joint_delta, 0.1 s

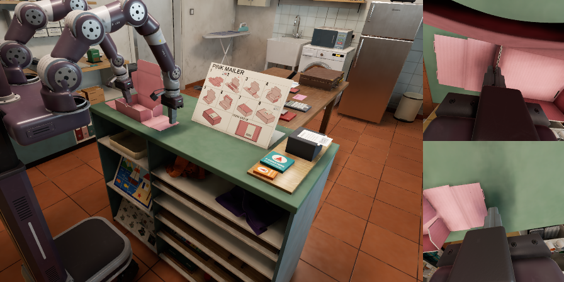R joints 9 38 23 92 1 28 -8, 460 -250 44, -1 1 -100, -3 -100 -1, 0. L joints -11 35 29 92 -7 14 17, 483 113 39, 18 0 -98, -1 -100 0, 5. Torso joints 779. Base. Camera -267 -1028 551, 69 52 -50, 62 -78 4

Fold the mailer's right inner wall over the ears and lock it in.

R495535509480492478516500 L502518498486506504493495 B500500500
